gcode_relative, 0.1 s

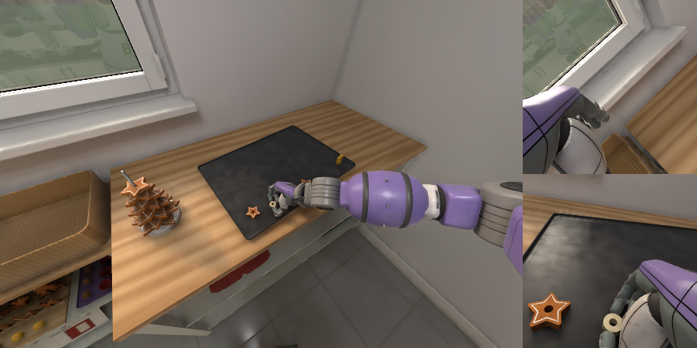R 459 -87 0, -6 40 -91, 99 15 0, 12, tips 18 28 106, 18 66 108, 6 43 74, -10 40 66. L 440 447 345, 0 -1 -100, -99 -17 0, 96, tips 15 12 123, 21 -106 124, 4 -106 125, -13 -107 122. Base. Camera 141 -10 508, 68 -9 -73, -13 -99 0

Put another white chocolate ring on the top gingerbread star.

T1 G91 G1 X0.0 Y0.0 Z0.0 A0.0 B0.0 C0.0 S9.1
T1 M100 (index) 0.2 -1.5 -0.2
